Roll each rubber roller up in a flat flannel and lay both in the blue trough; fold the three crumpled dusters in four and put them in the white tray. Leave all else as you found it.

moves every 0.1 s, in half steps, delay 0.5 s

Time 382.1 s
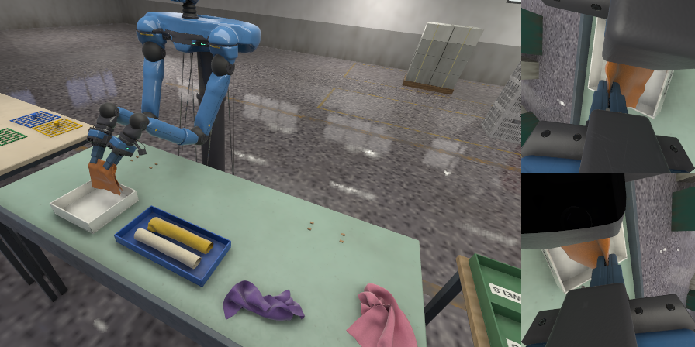C536 R336661470487573433469433433004e355657579 L353660463448572454532566568006e431656542

hold
hold
hold
hold
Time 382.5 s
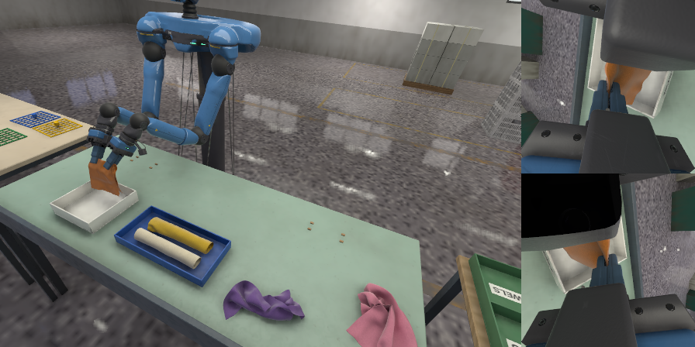C536 R336661470487573433469433433004e355657578 L353660463448572454531566568006e431657542

hold
hold
hold
hold
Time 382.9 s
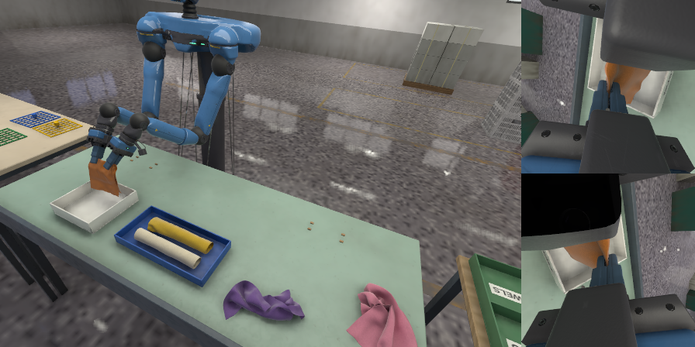C536 R336661470487573433469433433004e355657578 L353660463448572454531566568006e431657542

R491498484 L491498484
R481498466498500501500 L481498466498502501500
R473498454 L474498454
R469498451498500501500 L471498450498500501500
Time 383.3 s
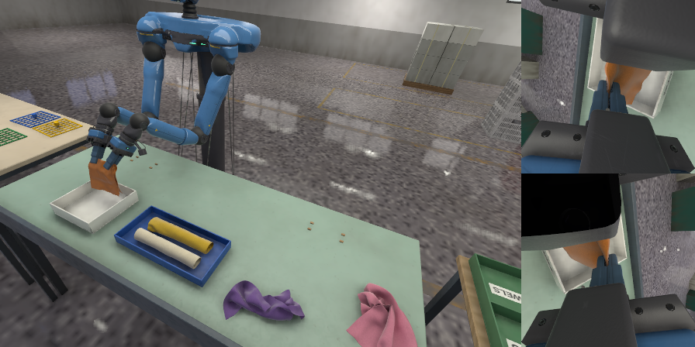C536 R336661470487573433469433433004e355657578 L353660463448572454531566568006e431657542

R468496447 L470494447496500501500
R468496445496500501500 L469494445496500501500
R468496445 L469494445
R469496445496500501500 L468496445496500501500
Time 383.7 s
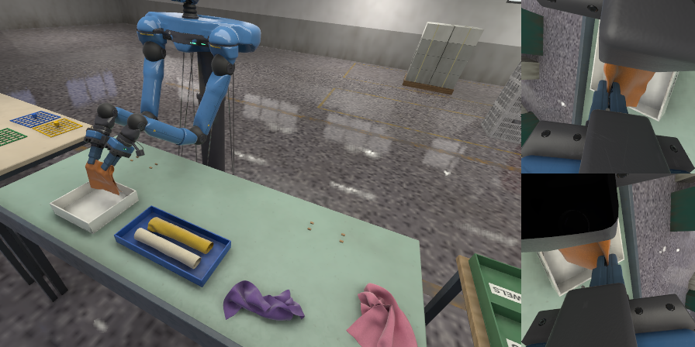C536 R335660468487573433469432433004e354656575 L352660461448572454531566568006e429655539

R470496447496500501500 L470496447
R471498450496500501500 L473498448497500503500
R474500452494500502500 L473500450495500504500
R475502449494500502500 L475502449494500502500
